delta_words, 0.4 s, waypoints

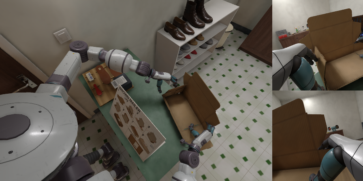R 365 901 246, 14 53 84, 90 -42 11, 69, tips 23 13 149, 30 102 154, 6 104 154. L 173 831 497, 30 91 -29, -94 23 -24, 95, tips 21 -1 153, 29 -118 154, 6 -115 154. Base. Camera 1735, -6 86 51, 100 7 0

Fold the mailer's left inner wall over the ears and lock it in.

R left 1 down 15 tipnear 2 tipright 3 open 10t471490496i502500501m500500500 L right 10 down 13 near 29 tipaway 9 ccw 6 tipright 1 open 10t500504500i501494500m500495500 B500500500
